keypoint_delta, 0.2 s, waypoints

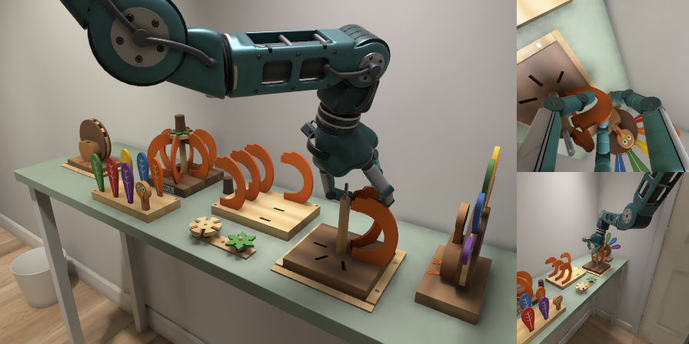R 184 269 557, 52 82 22, 85 -50 -15, 30, tips 0 -23 153, 20 12 152, -20 12 152. Base. Camera 381, 0 37 93, 100 1 0

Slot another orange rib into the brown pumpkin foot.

R494489497503498499495502500t500500500i499500500m501500500 B500500500
